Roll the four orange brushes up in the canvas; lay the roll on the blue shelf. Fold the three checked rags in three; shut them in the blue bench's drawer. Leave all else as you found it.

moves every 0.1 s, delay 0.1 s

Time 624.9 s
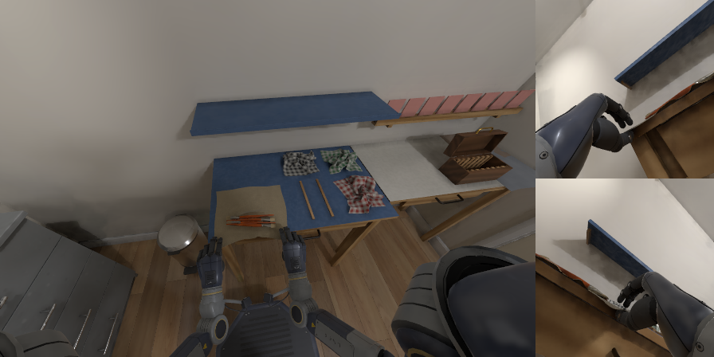C549 R513656322486538592495407537008t515534624i524558625m507557625r490540566l479539560e574623224 L454657313487537592505593463007t515465624i524444626m506441625r490460566l479461560e424622203 E491549

Rt500505500i500495500m500495500 Lt500496500i500506499m500505500
Rt500506500i500495500m500495500 Lt500495500i500505499m500505500
Rt500507499i500494499m500495500 Lt500494500m500505500
Rt500509499i500494499m500496500 Lt500493500m500505500
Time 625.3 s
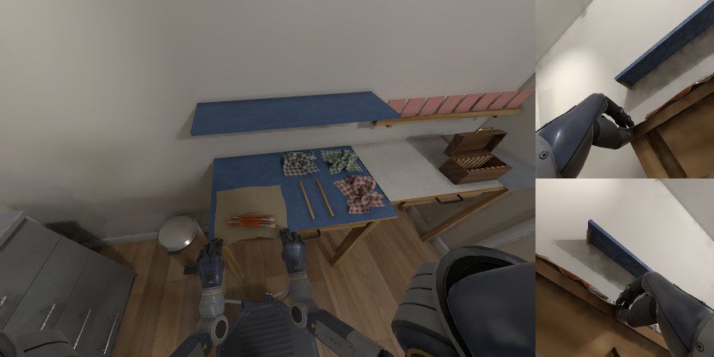C549 R513656322486538592495407538000t515537626i524552626m507551626r490540566l479539560e574623225 L454657313487537592505593463000t515462625i525450626m506447625r490460566l479461560e424622203 E491549

Lt500492499m500505500
Rt500509497i499497499m499496498 Lt500492498i498502499m500502499
R500500501t501515495i497494498m499492496r500500497l500500498 Lt500489496i497505498m499505497r500500499l500500499
Rt501521492i497492497m498490494 Lt501483494i497508497m499507496r500500497l501500497
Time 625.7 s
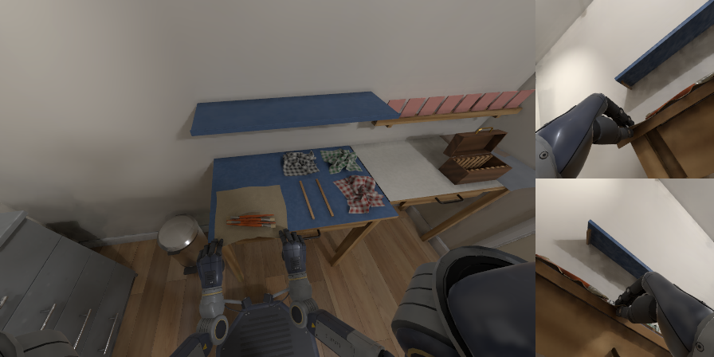C549 R513656322486538592495407537000t515537626i525550626m507550627r490540566l479539560e574623225 L454657313487537592505593463000t515461626i525449626m507449627r490460566l479461560e424622203 E491549

Rm498490495r500500497l501500497 Lt502480492i497510496m499509495
Rr500500497 Lt502480493r500500497l501499497
Rt502520493r500500497l501501498 Lr500500497l501499497
Rr500500497l500500498
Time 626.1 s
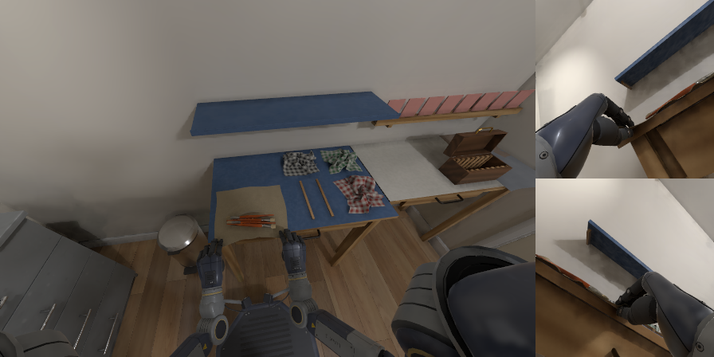C549 R513656322486538592495407537000t515538626i524549625m505549626r490540562l479540556e574623225 L454657313487537592505593463000t515461626i524450626m506449626r490460562l479461556e424622203 E491549

Rr500500497l500500498 Lr500500497l500500498
Rl500500498 L500499501499500500500l500500498
R500499501499500499500r500501497l500501498 L500498501498500500500r500499497l500500498
R500497502497500499500l500501498 L500497501497500500500l500499498
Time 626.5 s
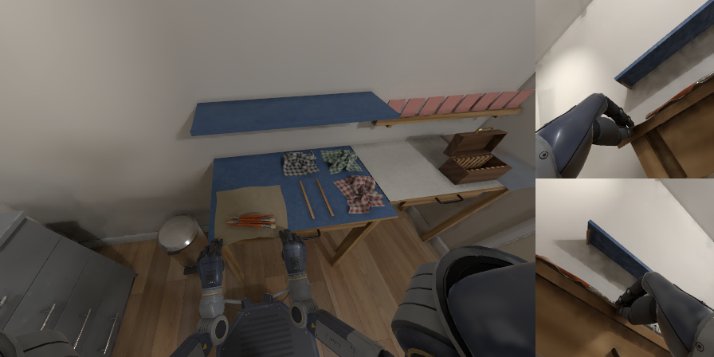C549 R513656322486538592495407537000t515538626i524549625m505549626r490540559l479540554e574623225 L454656313487538592505593463000t515461626i524450626m506449626r490460559l479460554e424622203 E491549

R501496502496500499500l500501498 L499496502496500499500r500499498
R501494502495501499500r500501499 L499494502495499499500r499499498
R500493503493501499500l500501499 L499493503494499499500l500499499
R500492503492500499500r499501499 L498492504492500499500r500499499
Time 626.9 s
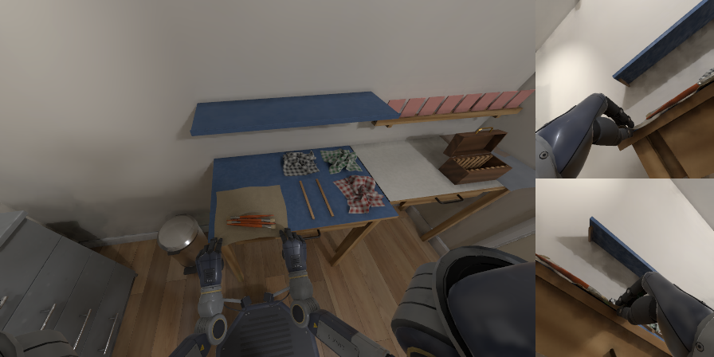C549 R513654323488545588493411544000t514538626i524548625m505548626r490541557l478541552e576621221 L454655314487545588507589456000t515461626i524450626m506449626r490458557l479459552e423620200 E491549

R500491503492500499500r499501499e499494487 L498490504491500499500r500498499
R499492504491500499500r500501499e496494487 L498491505491500499500
R500492504491500499500r500501499e495495488 L499492504491500498500
R500492504491499499500 L499492504491500498500
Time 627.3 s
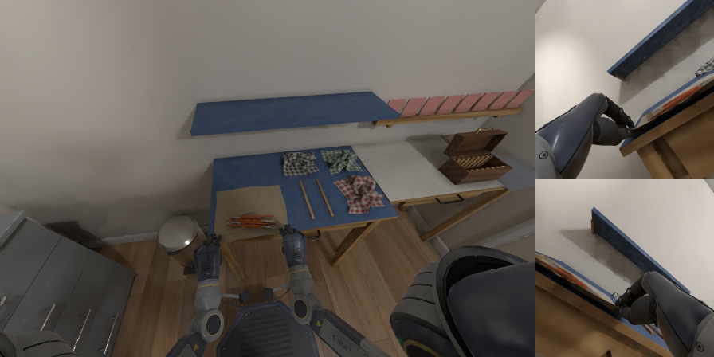C549 R513651324489557582492418556000t514539626i524548625m505549626r490542556l478542551e574619216 L453652315488557581508582444000t515461626i524450626m506449626r490457556l478458551e425618195 E491549

R500493505491499498500 L499493505491500499500
R499494506491500498500 L499494506491500499500
R499494507491500499500 L499494507491500499500
R500494508491500499500 L498494507491500498500e529501495
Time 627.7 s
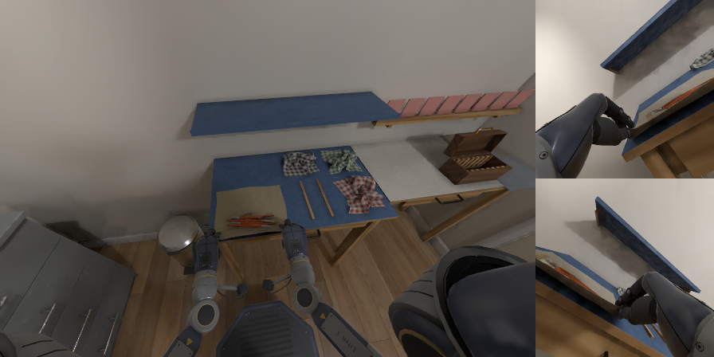C549 R513649326490568573490427567000t514539626i524548625m505549626r490543556l478542551e568618211 L453649318489568572510573433000t515461626i524450626m506449626r490457556l478458551e432617192 E491549

R500494507491500499500 L498494507491500498500e534502497
R499493507491500499500 L499493508491500499500e528504502
R500493508492500498500 L498493508492500499500e509507508
R500494509492500498500 L498495508492501499500
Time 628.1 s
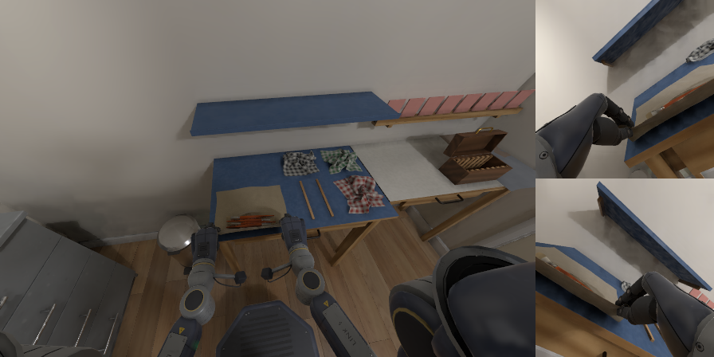C549 R512647330491578563490437577000t514539626i524548625m505549626r490543556l478542551e556619209 L452647321490577562512563423000t515461626i524450626m506449626r490457556l478458551e443619193 E491549

R499497508491499498500 L499497508491501499500
R498498509490499498500 L499498509490500499500
R498499509490500499500 L499498510490500499500
R498499509490500499500 L499499510490500499500
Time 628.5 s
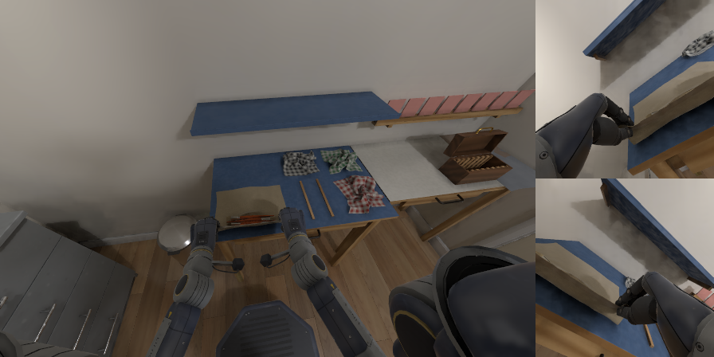C549 R512645333493585553488447584000t514539625i524548625m505549626r490543556l478542551e560623217 L452645324492584553513553416000t515461626i524450626m506449626r490457556l478458551e438623200 E491549

R498499510491500498500 L498499509491500499500
R498499510491500498500 L498499509491500499500
R499499509491500499500 L499499510491500498500
R499499509492500499500 L499499509492500499500
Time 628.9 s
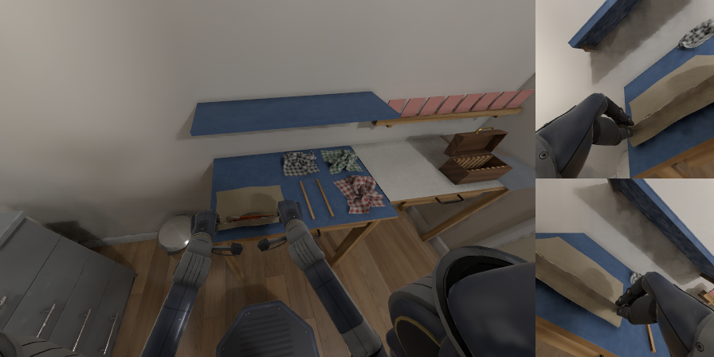C549 R511645337495592538487461591000t514539625i524548625m505549626r490543556l478542551e557629230 L451645329494592538513539409000t515460626i524450626m506449626r490457556l478458551e439629213 E491549

R499499508492500499500 L499498508492500499500
R499499506494500499500 L499498506494500499500
R500499505496500499500 L499499505496500499500
R500498503497500499500 L499499503497500500500
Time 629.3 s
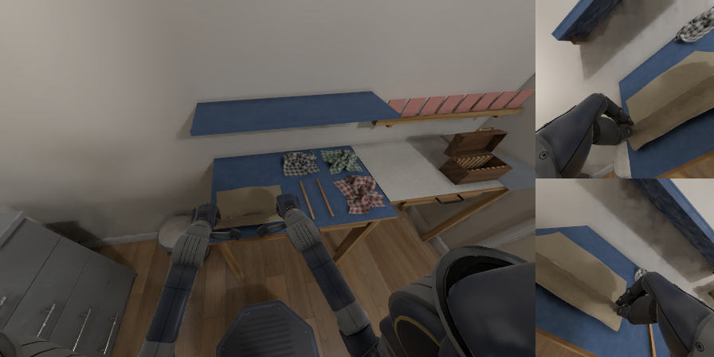C549 R511645340496596528486471595000t514539625i524548625m505549626r490543556l478542551e554632238 L451645332496596528514529405000t515460626i524450626m506449626r490457556l478458551e441631221 E491549

R500498501498500500500 L499499501498500500500
hold
hold
hold
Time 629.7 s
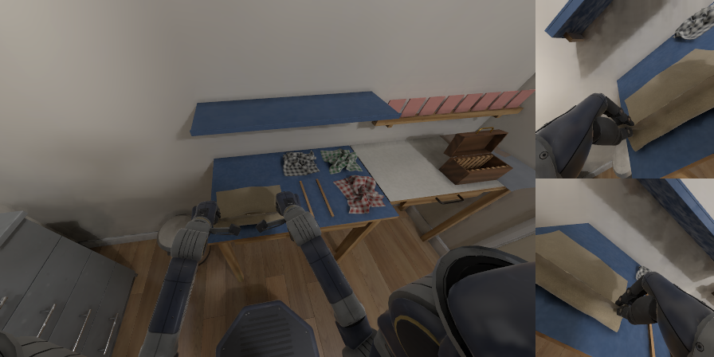C549 R511645341496597526486474596000t514539625i524548625m505549626r490543556l478542551e553632240 L451645333496597526514526404000t515460626i524450626m506449626r490457556l478458551e442632223 E491549

hold
L500499499
hold
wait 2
R500500500499500500500 L500499499499500500500
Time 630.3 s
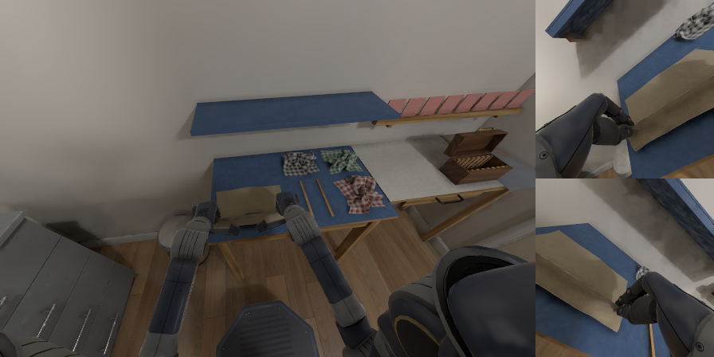C549 R511645341496597526486474596000t514539625i524548625m505549626r490543556l478542551e553632240 L451645332496597526514526404000t515460626i524450626m506449626r490457556l478458551e442632223 E491549

R500500501 L500500500
R500500502498500499500 L499500502498500500500
R499501503497500499500 L499501503497500500500
R499501505496500500500 L499501505495500499500
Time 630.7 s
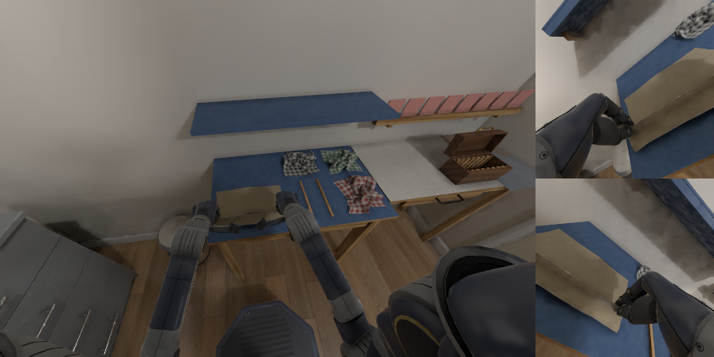C549 R510645342497597523486477596000t514539625i524548625m505549626r490543556l478542551e552632243 L450645333497597523514523404000t515460626i524450626m506449626r490457556l478458551e442632226 E491549

R500502505494500499500 L499502506494500499500
R500502506494500499500 L499502506495500499500
R499501506495500499500 L499502506495500499500
R499501506494500499500 L499501506494500500500
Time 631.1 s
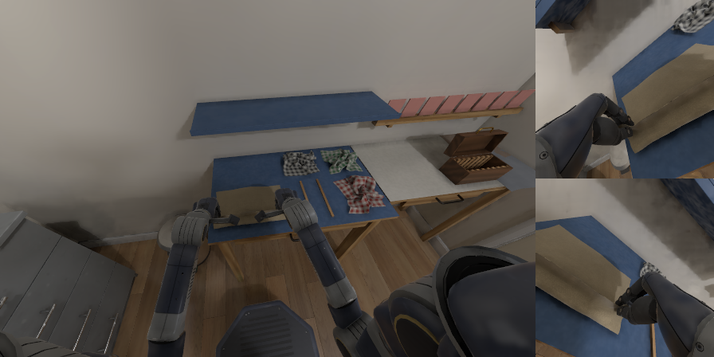C549 R510647345498599514486486598000t514539625i524548625m505549626r490543556l478542551e550633250 L450647336498599514514514402000t515460626i524450626m506449626r490457556l478458551e444633233 E491549

R500502506494500499500 L499501505494500500500
R500502506495500499500 L499501506495500499500
R499501506495500499500 L499502506494500499500
R499502506494500499500 L499502506494500499500
